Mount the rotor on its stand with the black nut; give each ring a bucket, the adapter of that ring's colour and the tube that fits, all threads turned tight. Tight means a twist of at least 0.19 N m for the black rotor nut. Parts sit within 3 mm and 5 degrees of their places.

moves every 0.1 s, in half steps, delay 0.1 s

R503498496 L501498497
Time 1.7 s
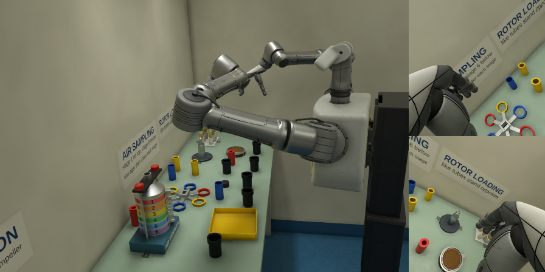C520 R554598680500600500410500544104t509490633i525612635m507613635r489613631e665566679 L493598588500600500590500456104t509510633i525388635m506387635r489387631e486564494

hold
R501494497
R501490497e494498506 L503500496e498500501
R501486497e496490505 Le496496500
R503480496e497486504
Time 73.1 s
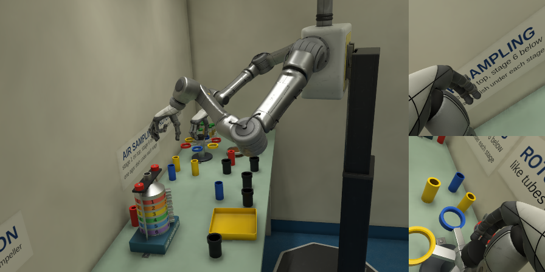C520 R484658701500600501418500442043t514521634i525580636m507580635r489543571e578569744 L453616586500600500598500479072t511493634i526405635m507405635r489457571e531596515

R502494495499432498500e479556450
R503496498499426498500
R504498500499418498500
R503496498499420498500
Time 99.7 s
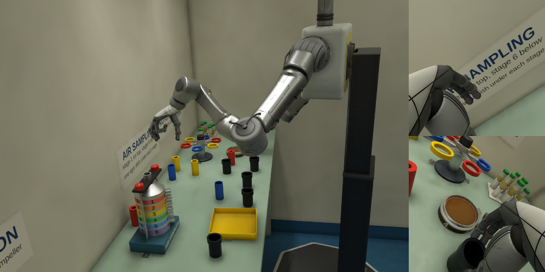C520 R561673702500600500415500552046t514520634i526582635m506582635r489544571e651608745 L453615586500600500598500479072t511493634i526405635m507405635r489457571e530596515

R501482502t500514498r500500497
R498466501t501516497i499489498m500490498r500500497
R484448509500498500500t501517497r500500497e478480522
R466438521500496500500t501517496r500500497e465468531
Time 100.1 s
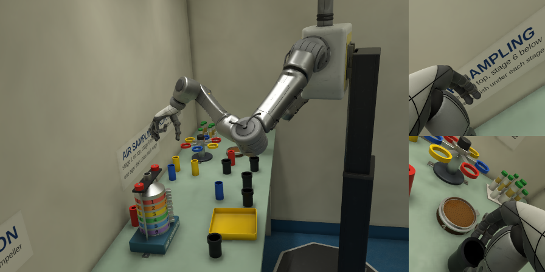C520 R561670702500600500415500552043t514522634i526582635m506581634r489544567e651607745 L453615586500600500598500479072t511493634i526405635m507405635r489457571e530596515

R443438537500492500500t501518497i499490499r500501497e451460535
R426448544500492500500t501518496r500501497e445460533
R417458549500490500500t501518496e441460529
R413464549501490502500t501518496r500501498e440462524
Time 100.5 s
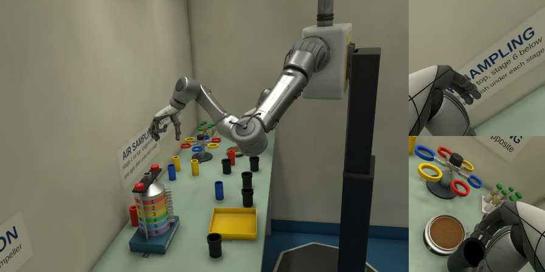C520 R550659709500600500413500549043t514522634i526581635m506580635r489544563e642600752 L453615586500600500598500479072t511493634i526405635m507405635r489457571e530596515

R410464544501490502500t501518496e436466517
R409466538501492502500t501518496r500501499e433470512
R407466530501492502500t501518496r499501499e428472506
R404466524500490500500t501518496
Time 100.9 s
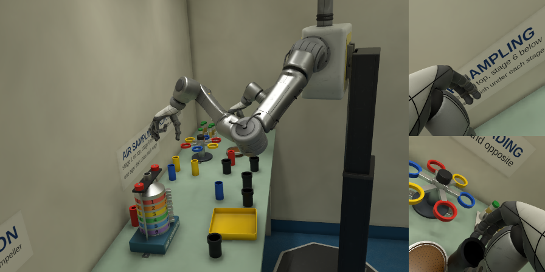C520 R531652718500600500409500542043t514522634i526581635m506580635r489545561e629593756 L453615586500600500598500479072t511493634i526405635m507405635r489457571e530596515

R402466518498490501500t501518496
R401466512499490503500t501518496
R402470505501492502500t501518496
R402474502501492502500t501518496e416480476
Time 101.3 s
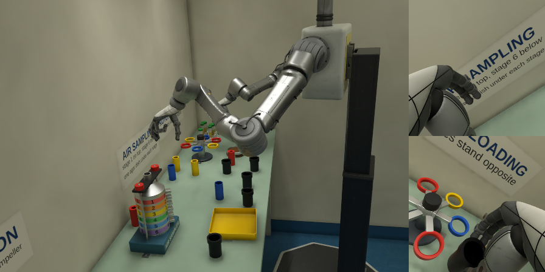C520 R510646722501600500407501536043t514522634i526581635m506580635r488546560e613588755 L453615586500600500598500479072t511493634i526405635m507405635r489457571e530596515

R412490499501492502500t501518496e425484473
R429506501501494502500t501518496
R457518501501496502500t501518496
R482522501t501518496
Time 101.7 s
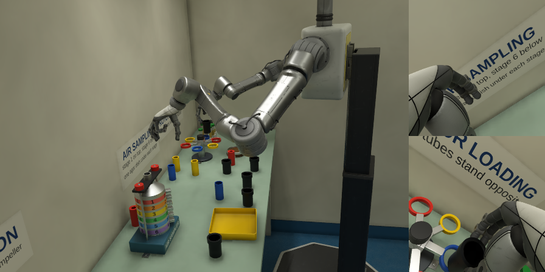C520 R491644722501600500405501531043t514522634i526581635m506580635r488546560e598585750 L453616586500600500598500479072t511493634i526405635m507405635r489457571e530596515

R498516501t501518496
Rt501518496
Rt501518496
Rt501518496
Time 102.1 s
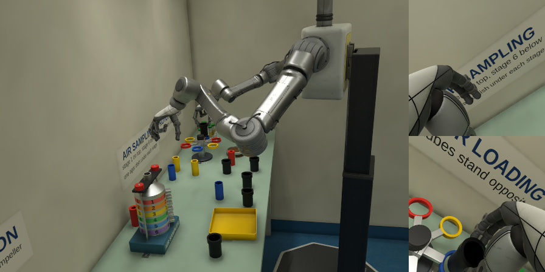C520 R489647723501600500405500530043t514522634i526581635m506580635r488546560e596586748 L453615586500600500598500479072t511493634i526405635m507405635r489457571e531596515

Rt501518496
R501502497t501518496m500492499
R503506496t501518496
R504510495t501518496
R504516500t501518496m500492498
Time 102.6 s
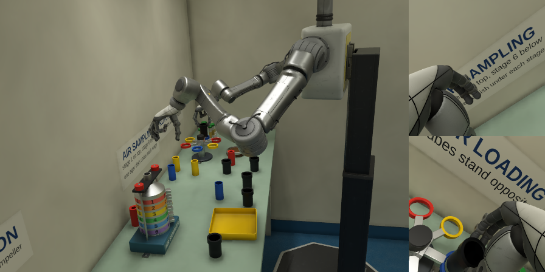C520 R488648722500600500405500530043t514522634i526581636m507580635r488546560e596587747 L453615586500600500598500479072t511493634i526405635m507405635r489457571e531596515

R503526501t501518496
R504534503t501518496
R504542503498500501500t501518496
R504546503t501518496
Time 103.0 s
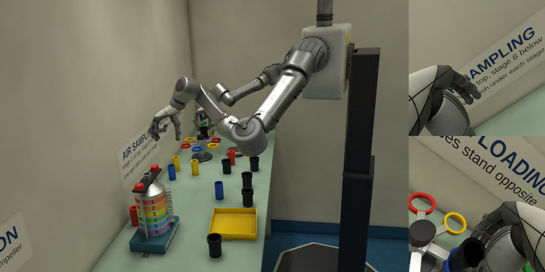C520 R489653722500600500405500530043t514522634i526581636m507580635r488546560e596590745 L453615586500600500598500479072t511493634i526405635m507405635r489457571e531596515

R504542503498500501500t501518496
R504532503498500501500t501518496e496510489
R503516501t500518496
R503504501t500518496
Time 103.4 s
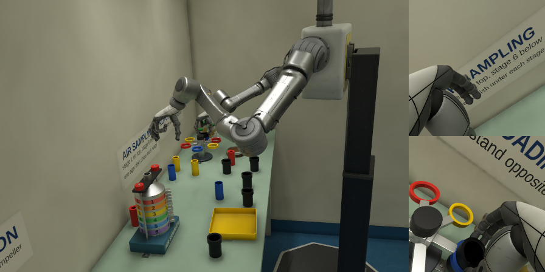C520 R489662722500600499405501530043t514522634i526581636m507580635r488546560e597594743 L453615586500600500598500479072t511493634i526405635m507405635r489457571e531596515

Rt500518496
Rt500518496
Rt500514498i499492499m500494499
Rt500505500i500497500m500498500
R503498501t500499500i500501500m500501500
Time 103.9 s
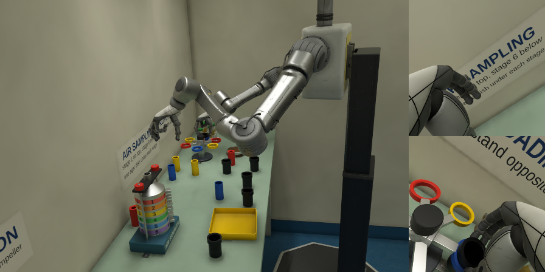C520 R489663722500600499405500530043t514522634i526581636m507580635r488546560e597594743 L453615586500600500598500479072t511493634i526405635m507405635r489457571e531596515

R503496501
R503490501i500501500m500501500
R503476501t500500499i500501500m500501500
R503460498t500498500i500503500m500503500
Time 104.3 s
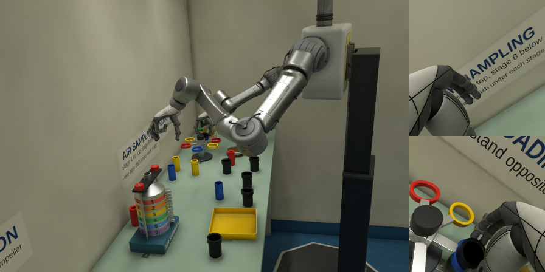C520 R489662722500600499405500530046t514520634i526583636m507582636r488546560e597594743 L453616586500600500598500479072t511493634i526405635m507405635r489457571e531596515

R508438489t499493500i500506500m500506500r500499503
R513426474500496500500t498490500i499509500m500509500r501498506
R523432448t498489500i499510500m500510500r501497507e497476515
R534450421500494500500r501498507
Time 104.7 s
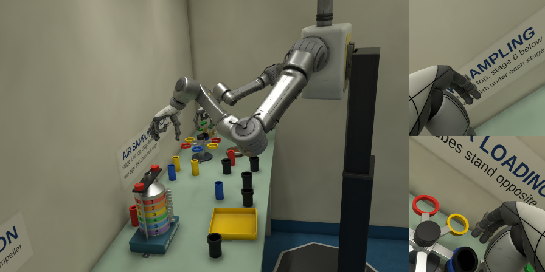C520 R490649719499600499404500529062t512512634i526590636m507589636r489544564e597589746 L453615586500600500598500479072t511493634i526405635m507405635r489457571e531596515

R540476404500494500500m500504500
R543500398499494498500r500500503
R543514398499494498500
R543518398499494498500e490534466
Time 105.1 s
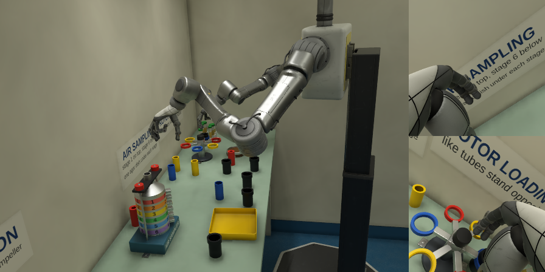C520 R498646699499600499403500525072t511507634i525595636m507595636r490543570e597591745 L453615586500600500598500479072t511493634i526405635m507405635r489457571e531596515

R543518398500494500500r500500501e488534463
R543518398500492500500e486536459
R544520399500492500500e486538455
R543518400500494500500e486536451
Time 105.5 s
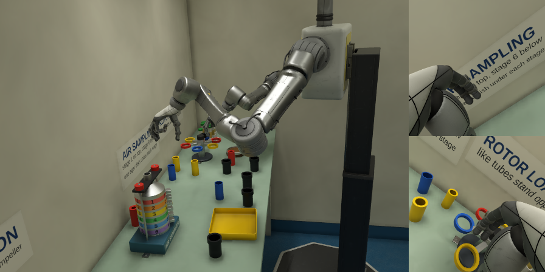C520 R506650678499600499402499520073t511507634i525595636m507595636r490543571e596599738 L453616586500600500598500479072t511493634i526405635m507405635r489457571e530596515

R543518398500494500500e486536446
R543520398499494498500e485536442
R543520400500494500500e485536440
R543518400500494500500e485534437
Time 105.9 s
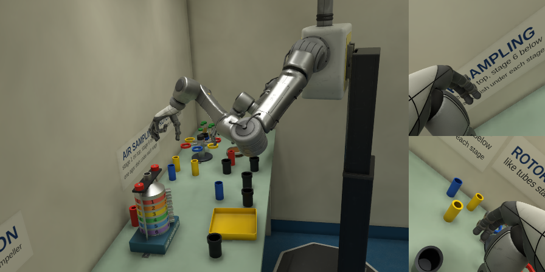C520 R515654657500600499401500516073t511507634i525595636m507595636r490543571e593607727 L453615586500600500598500479072t511493634i526405635m507405635r489457571e530596515

R544518399500494500500e488532433
R544518399500494500500e489530431
R543518400500494500500e489528428
R543518400500494500500e491528427
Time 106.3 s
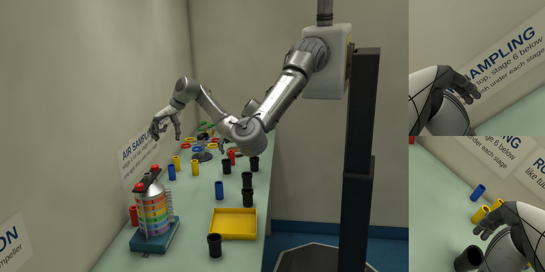C520 R523658636499600500401499512073t511507634i525595636m507595636r490543571e591614713 L453615586500600500598500479072t511493634i526405635m507405635r489457571e530596515

R543518400500494500500e492524424
R542520403500494500500
R538522412500494500500
R533524424
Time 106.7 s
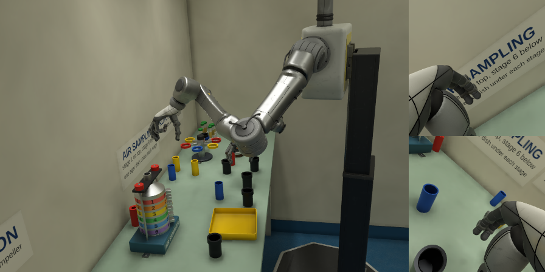C520 R531662615499600500400499508073t511507634i525595636m507595636r490543571e590619697 L453616586500600500598500479072t511493634i526405635m507405635r489457571e530596515

R523522448
R516520471497498499500
R508512489
hold
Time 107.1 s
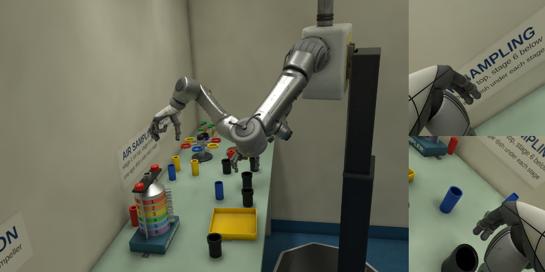C520 R535667605500600500400500507073t511507634i525595636m507595636r490543571e591622687 L453615586500600500598500479072t511493634i526405635m507405635r489457571e530596516

R504498503500500500500
hold
hold
R503514501t500502500m500498500e496498500
R503526501t501505500i500496500m500495500
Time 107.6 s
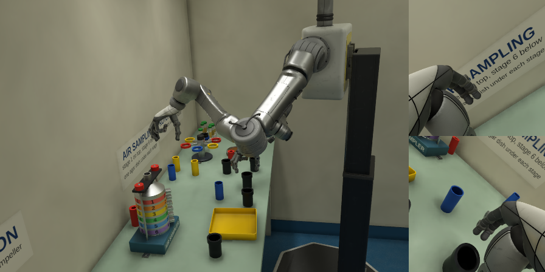C520 R535667605500600500400500506073t511507634i525595636m507595636r490543571e591623687 L453615586500600500598500479072t511493634i526405635m507405635r489457571e530596516

R503528501t501508500i500493500m500492500
R503520501t502510500i500490500m500490500
R503510501t502511501i500489500m500489500
Rt502510501i500489500m500493500
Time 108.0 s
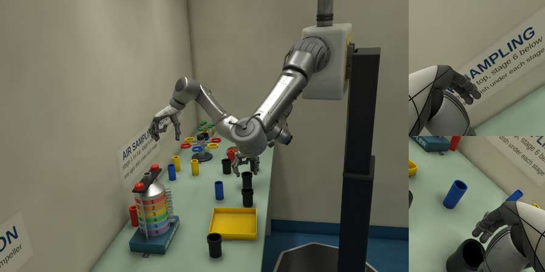C520 R535673605500600500400500506058t513514634i525589636m507587636r490543571e592623687 L453616586500600500598500479072t511493634i526405635m507405635r489457571e530596516

Rt501503500i500495500m500495500
Rt500499499m500499499
Rt500507498i500496499m500496498r500500499
Rt501515497i499493498m500493498r500500497
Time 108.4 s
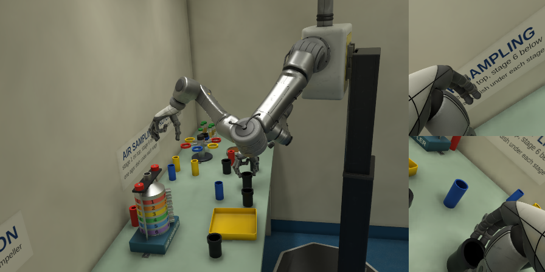C520 R535673605500600500400500506046t513519634i526581636m507580636r490543571e592623687 L453615586500600500598500479072t511493634i526405635m507405635r489457571e530596516

Rt502520496i499491498m500491498
R503496501t501519496r500500497
R504480503t501519497i499490499m500491498r500500497
R502460503t501519497r500500497
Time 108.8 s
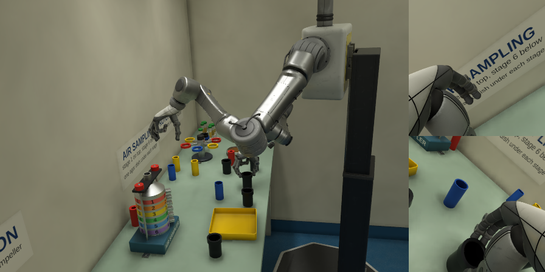C520 R535673605500600500400500506043t514521634i526580635m507579635r490543568e592623687 L453615586500600500598500479072t511493634i526405635m507405635r489457571e530596516

R496436509t501518497r500500497e480484509
R491420521t501519496r500501497e472478516
R476416543t501519496r500501497e470474533
R465424564t501519496r500501497e474472547
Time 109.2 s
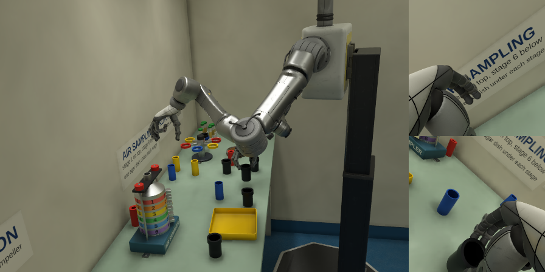C520 R534661607500600500400500507043t514521634i526580636m507579635r490543564e589621690 L453615586500600500598500479072t511493634i526405635m507405635r489457571e530596516

R453440579t501519496e477468561
R451458587500498500500t501519496r500501498e484468569
R446470592t501519496e492468571
R445476593t501519496r499502499e494466570
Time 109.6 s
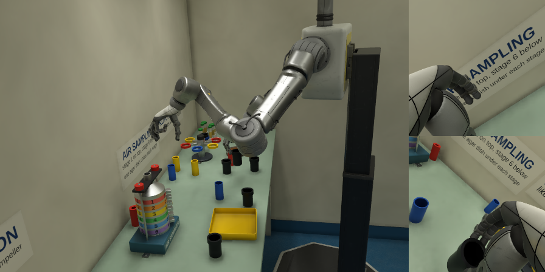C520 R525649622500600499400500506043t514521634i526580636m507579635r490545561e585615702 L453616586500600500598500479072t511493634i526405635m507405635r489457571e530596516

R446478595t501519496e497462568
R446478595501500502500t501519496e498462565
R444478596t501519496e500460562
R444478596t501519496e498460558
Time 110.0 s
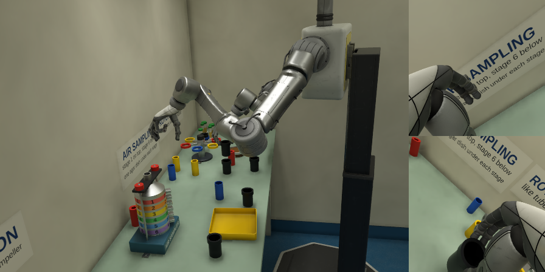C520 R513645642500600500400500505043t514521634i526580636m507579635r489546560e585607716 L453615586500600500598500479072t511493634i526405635m507405635r489457571e530596515

R446478595500498500500t501519496
R446478595t501519496
R446478595t501519496
R446478595t501519496
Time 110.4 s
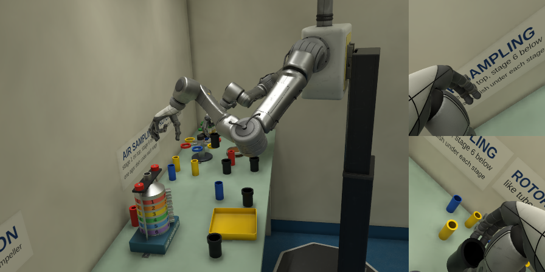C520 R501641661501600500400501504043t514521634i526580636m507579635r489547560e585599728 L453616586500600500598500479072t511493634i526405635m507405635r489457571e530596515

R446478595t501519496e497456539
R446478595501500502500t501519496e495454535
R446478595t501519496e493456529
R446478595499498503500t501519496e490458524
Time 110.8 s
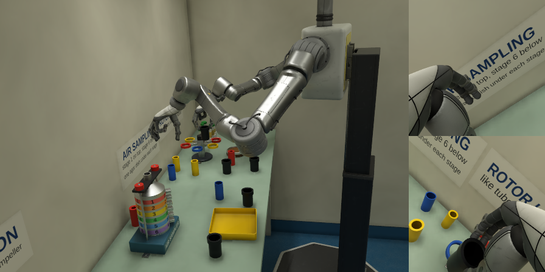C520 R489637681500600500400500504043t514521634i526580636m507579635r489547560e584590736 L453615586500600500598500479072t511493634i526405635m507405635r489457571e530596515

R447478597t501519496
R447484597t501519496
R446500592t501519496
R451518587501500502500t501519496
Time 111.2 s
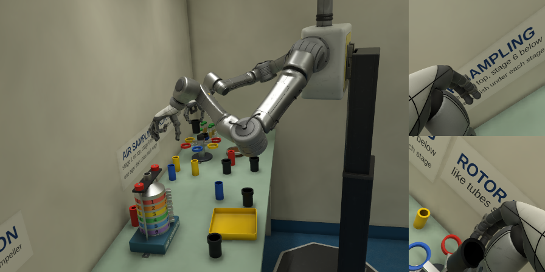C520 R477634701500600499400500503043t514521634i526580636m507579635r489547560e583582740 L453615586500600500598500479072t511493634i526405635m507405635r489457571e531596515

R462542567t501519496
R476558543t501519496
R491556521t501518496
R501542506t501518497
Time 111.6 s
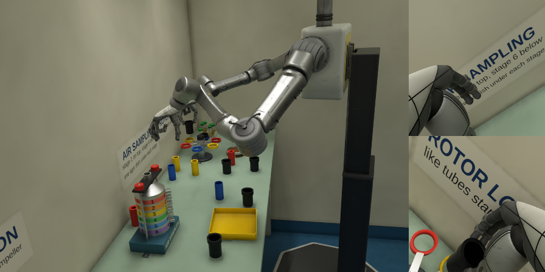C520 R468641715500600499400500503043t514521634i526580636m507579635r489547560e579582738 L453616586500600500598500479072t511493634i526405635m507405635r489457571e531596515

R504522500t501519497
Rt501519497
Rt501519496
Rt501519496
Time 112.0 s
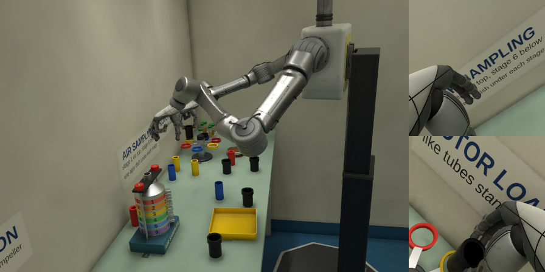C520 R467647716499600500400499503043t514521634i526580636m507579635r489547560e579584736 L453615586500600500598500479072t511493634i526405635m507405635r489457571e531596515

Rt502519496
Rt501519496
Rt501519496
R507496501t501519496
Rt502519496
Rt502519496
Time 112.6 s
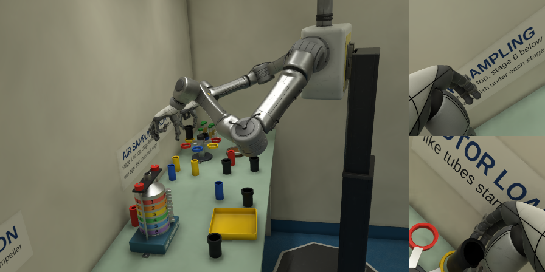C520 R467647716499600500400499503043t514521634i526580636m507579635r489547560e579584736 L453616586500600500598500479072t511493634i526405635m507405635r489457571e531596515

R503498501t502519496
Rt502519496
R502500499t502519496i498490498
R502502499t502519496
R502508499t502519496
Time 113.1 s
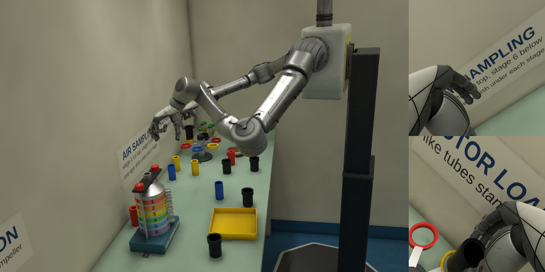C520 R467647716499600500400499503043t514521634i526580636m507579635r489547560e579585736 L453616586500600500598500479072t511493634i526405635m507405635r489457571e531596515

R503512498t502519496i499490498
R503520498t502519496
R503528501t501519496
R504538503t501519496
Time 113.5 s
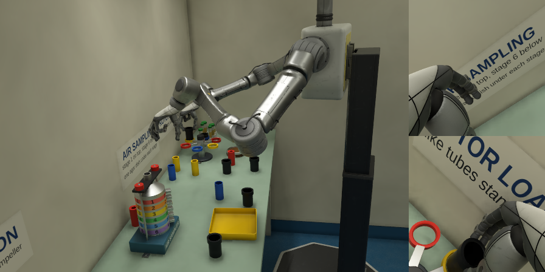C520 R467650716499600500400499503043t514521634i526580636m507579635r489547560e579586734 L453615586500600500598500479072t511493634i526405635m507405635r489457571e531596515

R504544503t501519496e489510481
R503544501500500500500t501519496e487510477
R502536503t501519496
R504524503t501519496
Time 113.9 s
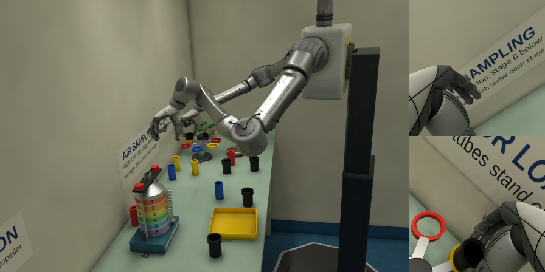C520 R467659716500600500400500503043t514521634i526580636m507579635r489547560e578589731 L453615586500600500598500479072t511493634i526405635m507405635r489457571e531596515

R503510501t501519496
Rt501519496
Rt501519496
Rt501519496
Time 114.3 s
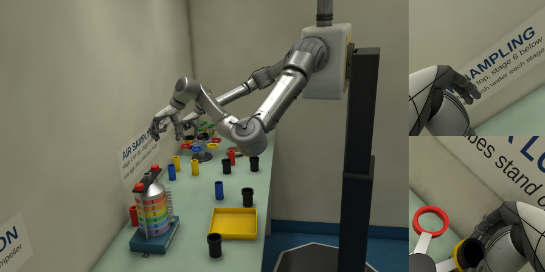C520 R467663716500600500400500503043t514521634i526580636m507579635r489547560e578590729 L453615586500600500598500479072t511493634i526405635m507405635r489457571e531596515

Rt501510498i499495499m500496499 L508502507500502500500
R504498500t500500501i500499500m500499500 L518510515500504500500
R504496500t500499500i500501500m500501500 L532520528500508500500
R504494500 L544530542500514500500
R505484502t500500499i500501500m500501500 L558540554500520500500
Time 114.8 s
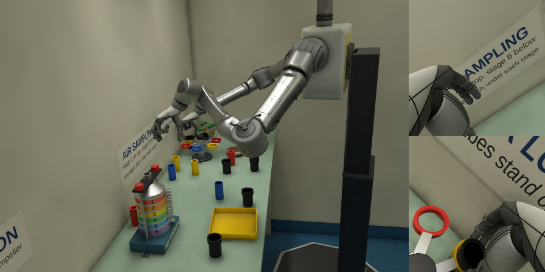C520 R467663716500600500400500503046t513519635i526581636m507580635r489547560e578590729 L456618589500600500597500476072t511493634i526405635m507405635r489457571e532598516

R505470502i500501500m500501500 L564544560500524500500
R518460511t499496500i500505500m500505500 L569548565500526500500
R542456522500502500500t499493500i500508500m500508500r500498505 L571550565500526500500
R565458539500506500500t499493500i500508500m500509500r501497507 L571550568500526500500
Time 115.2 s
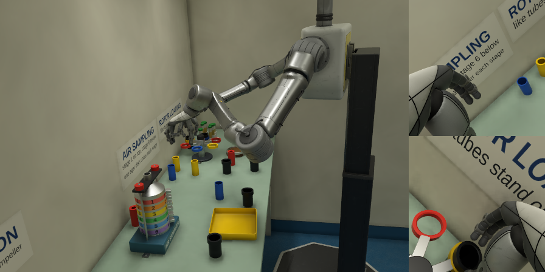C520 R468658717500600500400500503048t513518634i526583636m507582636r489547560e580589733 L468627600500600500592500461072t511493634i526405635m507405635r489457571e536604518

R581462546499510498500r501497507 L570548566500526500500
R588466551499512498500r500499506 L570550566502526499500
R591468552499512498500r500500504 L569550565502524499500
R591472552499510498500e580482556 L569550565502524499500
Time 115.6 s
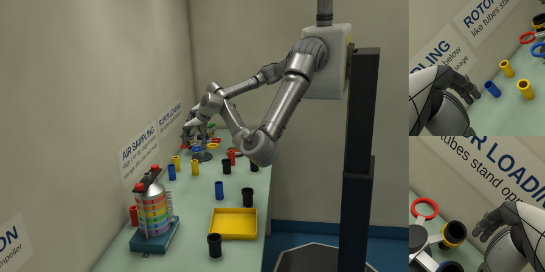C520 R483650726500600500400499509063t512511634i526591636m507591636r489543568e594588746 L482638614500600500583500444072t511493634i526405635m507405635r489457571e540611523

R591472552499510498500e580478552 L569550565500526500500
R591472552499510498500r500500501e581476546 L568550563500526500500
R591472552499510498500e581474542 L568550563500526500500
R591472552499512498500e582470539 L568552563502526499500
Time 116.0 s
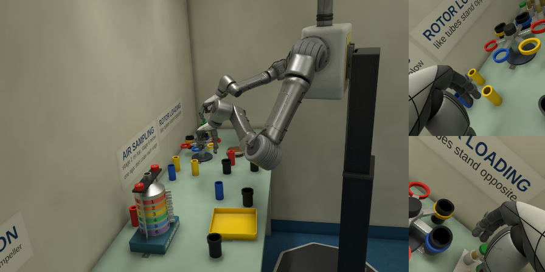C520 R501644736500600500401500517064t512511634i526591636m507591636r489543571e612584757 L496649628500600499572500430072t511493634i526405635m507405635r489457571e544617529

R591470552499512498500 L568552563502526499500
R590470550499510498500 L560550558502522499500
R590472550499510498500 L553546548502518499500
R584474547499510498500 L538540536502514499500
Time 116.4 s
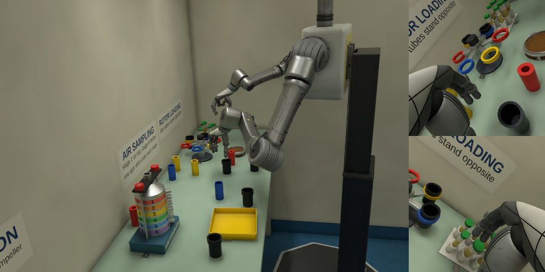C520 R520638747500600500403500524064t512511634i526591636m507591636r489543571e631577764 L509660641500600499558500419072t511493634i526405635m507405635r489457571e547622536

R574476541499510498500 L525532520
R559480531 L512522509
R541486520
R525490511
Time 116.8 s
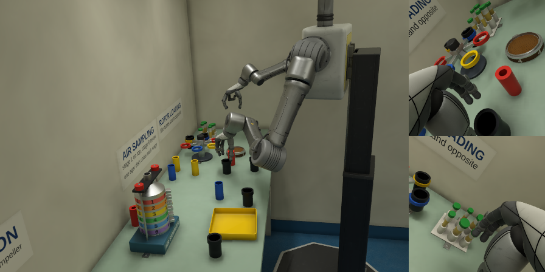C520 R535634756500600499405500530064t512511634i526591636m507591636r489543571e646569768 L515667647500600500553500415072t511493634i526405635m507405635r489457571e550625540

hold
hold
hold
hold
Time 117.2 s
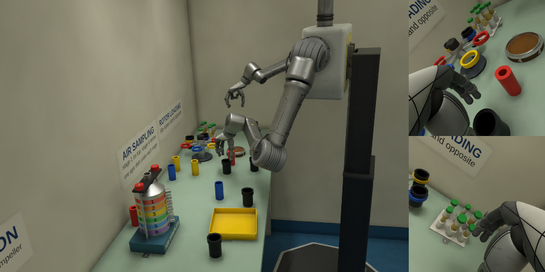C520 R538633758500600499405501530064t512511634i526591636m507591636r489543571e649567768 L515667647501600500553500415072t511493634i526405635m507405635r489457571e550625540

hold
R500498496
hold
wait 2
L501514497499500503500t501496500i500504500m500503500
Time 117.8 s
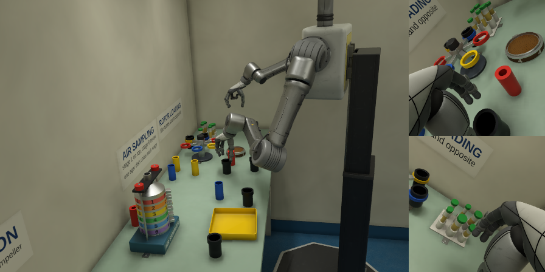C520 R538633758501600499405501530064t512511634i526591636m507591636r489543571e648567768 L515667647501600500553500415072t511493634i526405635m507405635r489457571e550625540

L501528497t501493500i500508500m500507500
L503530496t502490500i500511500m500510500
L502522495t502489500i500511500m500511500
L501512497t502490500i500511500m500511500
